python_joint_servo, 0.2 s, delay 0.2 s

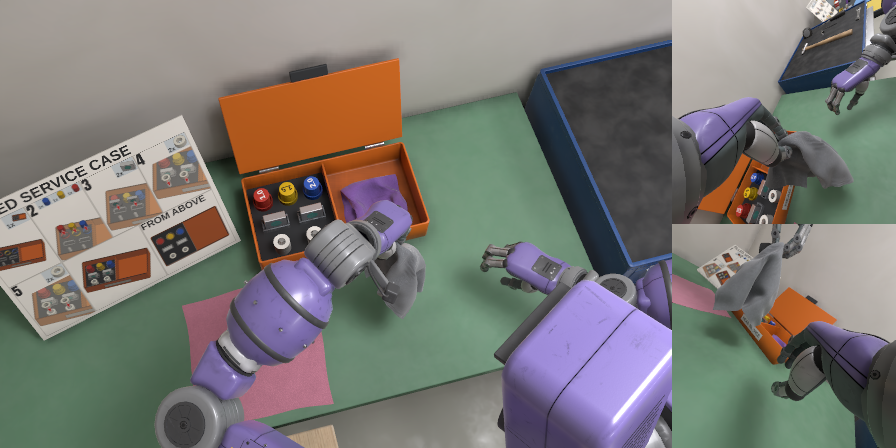R joints 79 80 -102 141 -17 -35 87, 380 -156 99, 39 22 -90, 77 45 45, 30, tips 15 24 124, 24 69 125, 6 70 126, -10 40 66. L joints 96 44 -63 118 82 -72 15, 441 39 266, 3 -5 -100, -55 84 -6, 0, tips 16 -43 122, 21 -57 125, 4 -56 125, -13 -52 122. Torso joints 494. Base. Camera 69 255 1300, 39 -13 -91, -38 -93 -3
right.servo_j([1.382, 1.400, -1.778, 2.455, -0.300, -0.606, 1.519])
right.gripper.move(0.030)
right.move_thumb(0.015, 0.024, 0.124)
right.move_index(0.024, 0.069, 0.125)
right.move_middle(0.006, 0.070, 0.126)
right.move_ring(-0.010, 0.040, 0.066)
left.servo_j([1.675, 0.765, -1.093, 2.051, 1.423, -1.257, 0.262])
left.gripper.move(0.000)
left.move_thumb(0.016, -0.043, 0.122)
left.move_index(0.021, -0.057, 0.125)
left.move_middle(0.004, -0.056, 0.125)
left.move_ring(-0.013, -0.052, 0.122)
torso.move(0.494)
base.move(0.000, 0.000, 0.000)

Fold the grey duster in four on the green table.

right.servo_j([1.348, 1.401, -1.757, 2.428, -0.422, -0.523, 1.591])
right.move_thumb(0.015, 0.025, 0.124)
right.move_index(0.024, 0.070, 0.125)
right.move_middle(0.006, 0.070, 0.125)
right.move_ring(-0.010, 0.040, 0.065)
left.servo_j([1.662, 0.761, -1.042, 1.957, 1.642, -1.282, -0.103])
left.move_thumb(0.017, -0.052, 0.119)
left.move_index(0.020, -0.048, 0.122)
left.move_middle(0.004, -0.053, 0.123)
